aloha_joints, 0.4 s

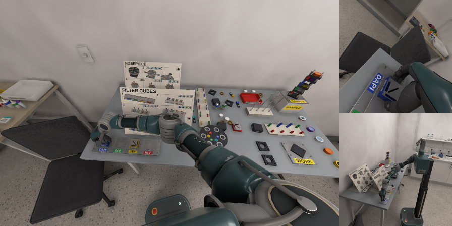R joints 61 -10 -88 51 71 -41 -14, 522 289 28, 1 -1 -100, 28 96 0, 47, tips 15 12 125, 24 75 126, 7 75 125, -10 43 55, -22 41 51. Torso joints 823. Base. Head -14 51. Camera 129 -18 679, 61 -15 -78, -24 -97 0
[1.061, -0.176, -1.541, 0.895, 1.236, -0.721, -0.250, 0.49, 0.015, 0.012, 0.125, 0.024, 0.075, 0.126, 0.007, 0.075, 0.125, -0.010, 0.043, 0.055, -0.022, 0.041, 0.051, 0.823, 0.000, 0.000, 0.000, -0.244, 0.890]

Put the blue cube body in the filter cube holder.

[1.061, -0.175, -1.541, 0.896, 1.237, -0.723, -0.250, 0.56, 0.015, 0.009, 0.125, 0.024, 0.078, 0.126, 0.007, 0.078, 0.125, -0.010, 0.044, 0.055, -0.021, 0.041, 0.051, 0.823, 0.000, 0.000, 0.000, -0.244, 0.890]
